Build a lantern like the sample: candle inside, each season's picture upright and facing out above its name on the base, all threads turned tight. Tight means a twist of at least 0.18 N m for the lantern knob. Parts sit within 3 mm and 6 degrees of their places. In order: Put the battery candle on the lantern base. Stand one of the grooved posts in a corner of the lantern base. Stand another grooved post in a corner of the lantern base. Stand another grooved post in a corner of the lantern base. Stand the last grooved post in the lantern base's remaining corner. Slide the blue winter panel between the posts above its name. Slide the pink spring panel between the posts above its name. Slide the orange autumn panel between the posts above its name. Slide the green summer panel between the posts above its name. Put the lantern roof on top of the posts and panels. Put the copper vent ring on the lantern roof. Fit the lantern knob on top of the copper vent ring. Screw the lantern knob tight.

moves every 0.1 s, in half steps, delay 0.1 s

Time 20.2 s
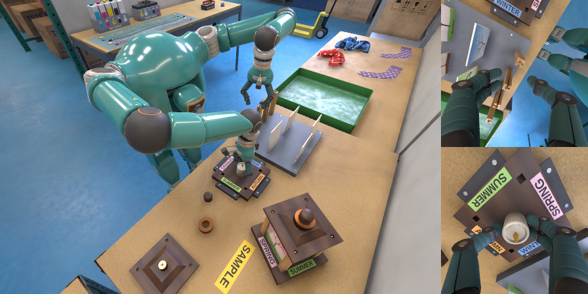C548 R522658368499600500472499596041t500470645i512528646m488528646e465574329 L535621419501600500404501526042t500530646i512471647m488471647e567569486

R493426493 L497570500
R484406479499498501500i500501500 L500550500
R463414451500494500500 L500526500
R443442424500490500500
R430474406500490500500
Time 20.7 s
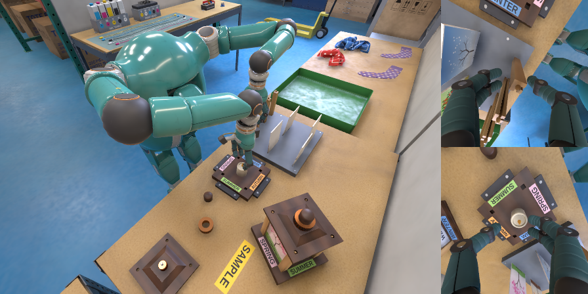C548 R518639363500600500469500595045t500469645i512531647m488530646e456564325 L534637418501600500404501526042t500530646i512471647m488471647e568577484

R427498400500488500500
R425510399500488500500e400504466
R426510397499488501500e400502474
R425510399499488501500e403504483
R424510397500488500500
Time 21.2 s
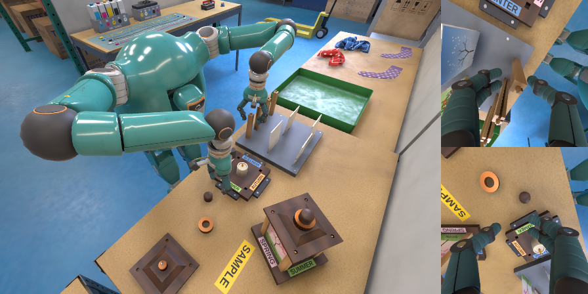C548 R499637337500600501459499591045t500468645i512531647m488530646e429564315 L534637418501600500404501526042t500530646i512471647m488471647e568577484

R424510397500488500500
R426512397497488500500
R428508399497488500500
R426508397499488499500
R427508400500488500500
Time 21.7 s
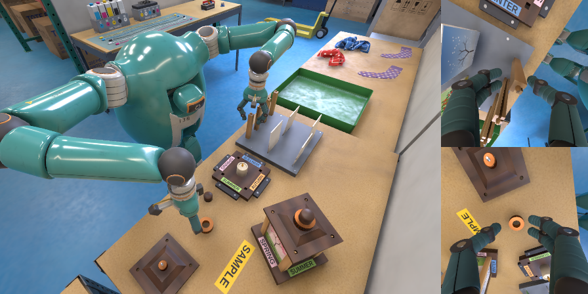C548 R478640309500600500450500586045t500468645i512531647m488530646e405566314 L534637418501600500404501526042t500530646i512471647m488471647e568577484

R432508408499488501500
R449506429497490500500
R466504454497494500500
R484502479e494494503
R496502493
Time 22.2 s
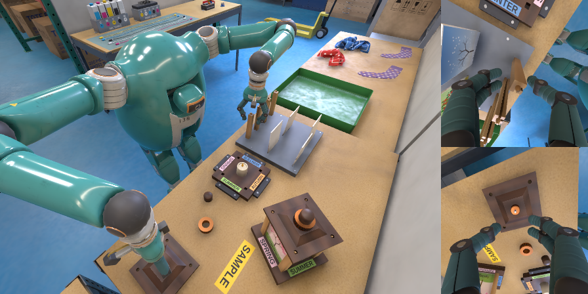C548 R463642289500600500442500581045t500468645i512531647m488530646e394568315 L534637418501600500404501526042t500530646i512471647m488471647e568577484

R501500499500500500500
hold
hold
Lt500491500i500509500
Lt500487500i500507502
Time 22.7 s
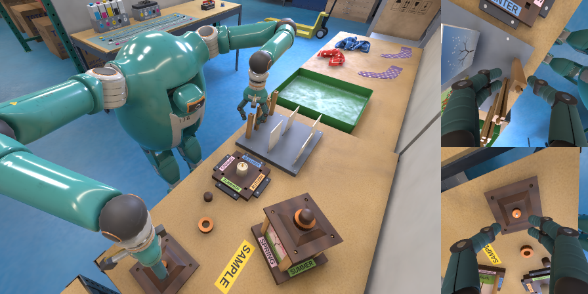C548 R462642288500600500442500581045t500468645i512531647m488530646e394567316 L534637418501600500404501526042t500530646i512471647m488471647e568577484

Li500507501
Li500509500
Li500510499
Li500510499
Li500510498
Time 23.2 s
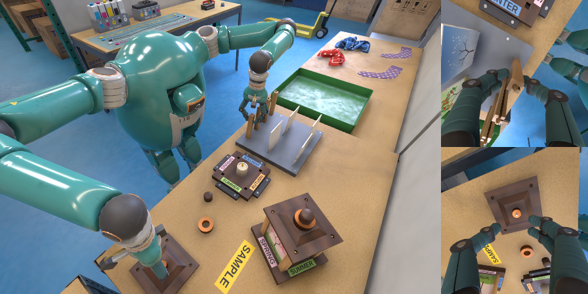C548 R462642288500600500442500581045t500468645i512531647m488530646e394567316 L534637418501600500404501526022t500517646i512485647m488471647e568577484

Li500510498
Lt500499499i500511497
Lt500497499i500512496
Lt500495498i500513494
Lt500492497i500514493
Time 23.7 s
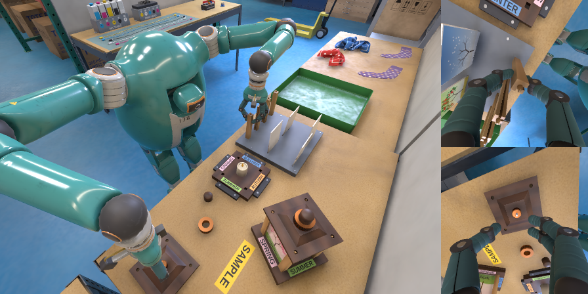C548 R462642288500600500442500581045t500468645i512531647m488530646e394567316 L534637418501600500404501526022t500520646i512492647m488471647e568577484

L500498500t500490496
L500482500t500487495i500514493
L501460496
L504434482
L510422460
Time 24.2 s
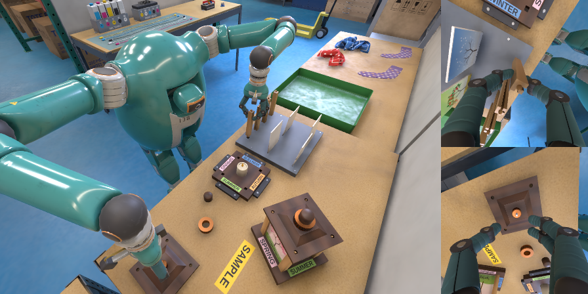C548 R462642288500600500442500581045t500468645i512531647m488530646e394567316 L534631417501600500404501526020t500519645i512492646m488471647e568575484

R500500500 L518446426
L524482396500498500500
L522504381e484504394
L515510377e476502392
L498510377499498499500
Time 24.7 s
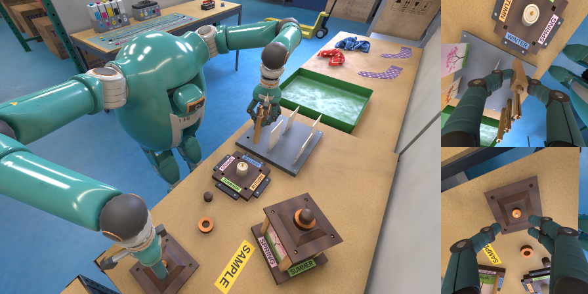C548 R462642288500600500442500581045t500468645i512531647m488530646e394568316 L539622393500600501403500525020t500519645i512492646m488471647e565571466

L481508380
L464510384
L453512387
L449516394499498499500
L452522408
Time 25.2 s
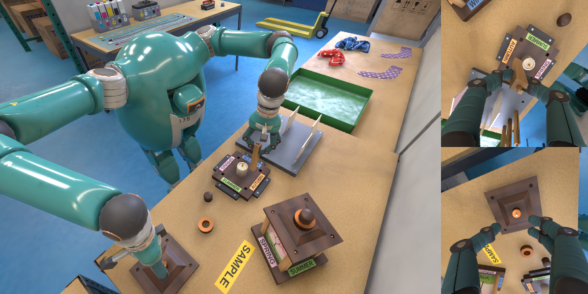C548 R462642288500600500442500581045t500468645i512531647m488530646e394568316 L532625365500600501403500525020t500519645i512492646m488471647e552573436

L469532443
L488536478
L500526497
hold
hold
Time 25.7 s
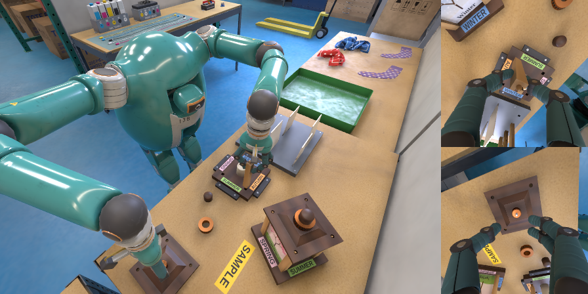C548 R462642288500600500442500581045t500468645i512531647m488530646e394568316 L526632352500600501403500524020t500519645i512492646m488471647e542577424

hold
L500502500
L500506503499498499500
L499510504497494500500
L499510504497494500500
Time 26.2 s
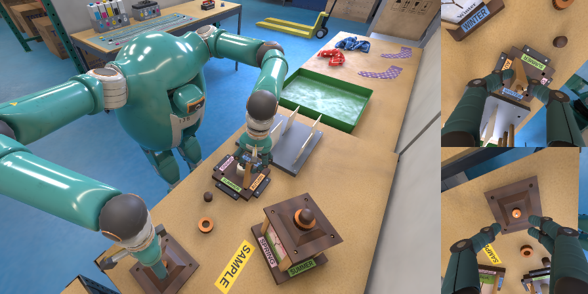C548 R462642288500600500442500581045t500468645i512531647m488530646e394568316 L525633352501600500403501523020t500519645i512492646m488471647e543577425

L499510501497496500500
L500510500
L500512500
L500512500
L500512500
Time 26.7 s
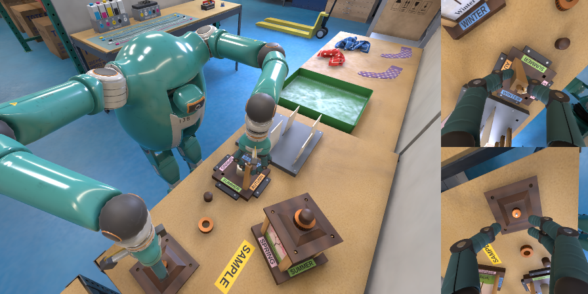C548 R462642288500600500442500581045t500468645i512531647m488530646e394568316 L525636352501600498402501520020t500519645i512492646m488471647e544579426

L500512500
L500508500
L500504500
L500500500t500498500i500504498
Lt500497501i500506497
Lt500495501i500509496
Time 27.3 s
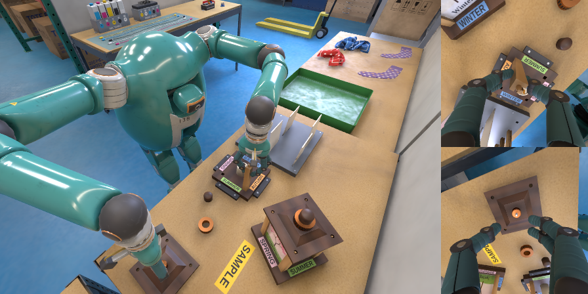C548 R462642288500600500442500581045t500468645i512531647m488530646e394568316 L525637352501600498402501520021t500519645i512491646m488471647e544580426

Lt500493500i500512495
Lt500491498i500513495
Lt500490496
Lt500494498i500507497
Lt500501500i500501499
Lt500502501i500499500m500498500
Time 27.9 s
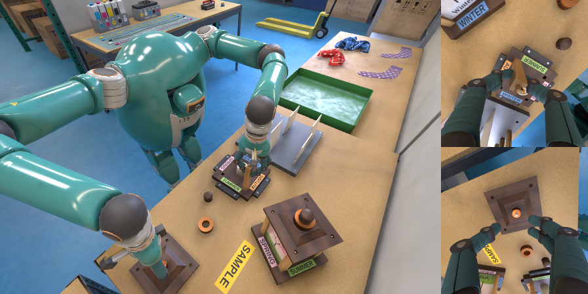C548 R462642288500600500442500581045t500468645i512531647m488530646e394568316 L525637352501600498402501520020t500518647i512491647m488471647e544580426

Lt500503500i500498499m500497500
L500500500500498500500t500504500i500497500m500495500
L500498500t500510499i500489500m500493500
L500490500t500511499i500483500m500491500
L500474500t500507499m500495500
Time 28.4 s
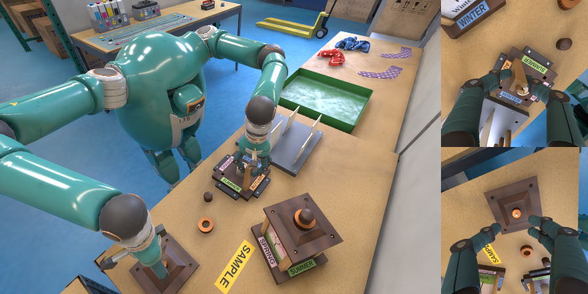C548 R462642288500600500442500581045t500468645i512531647m488530646e394568316 L525637352501600498402501519031t500524647i512486646m488467647e544580426

L500450503t500502499m500499500
L502422507i500496500m500504500
L508416529m500506500
L518442572501502499500m500507500
L527468605m500506500
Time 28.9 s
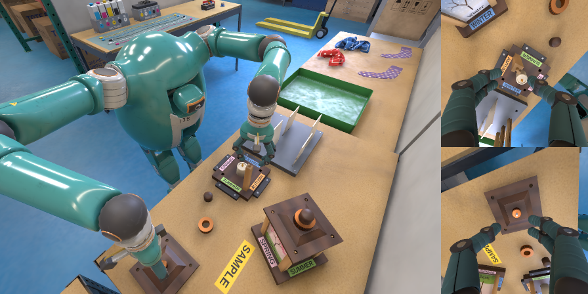C548 R462642288500600500442500581045t500468645i512531647m488530646e394568316 L526622355501600498402501519045t500531646i512472646m488465647e545572428

L530480617501502501500
L529480618501502501500
L527480617503504500500
L526480615m500501500
L527480617504502501500
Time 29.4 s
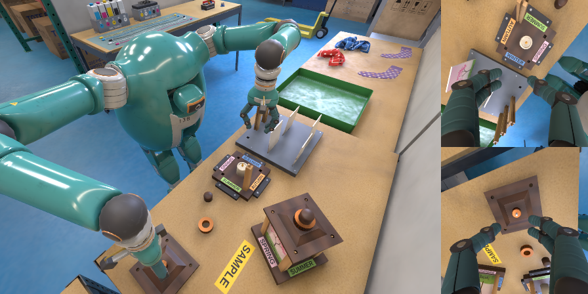C548 R462642288500600500442500581045t500468645i512531647m488530646e394568316 L533616382502600498402502521043t500531646i512471646m488470647e561568454

L530480617504502501500
L529480615501504501500
L527488614501504501500e503490619
L526504610e495494619
L522530593503502500500
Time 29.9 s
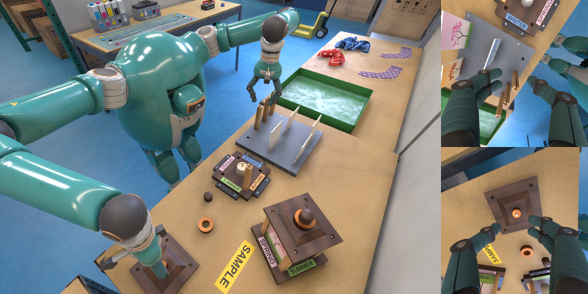C548 R462642288500600500442500581045t500468645i512531647m488530646e394568316 L541610416502600499403502524042t500531646i512471646m488471647e566566485

L516562565
L511586538
L505592515
L502582504
L500564500
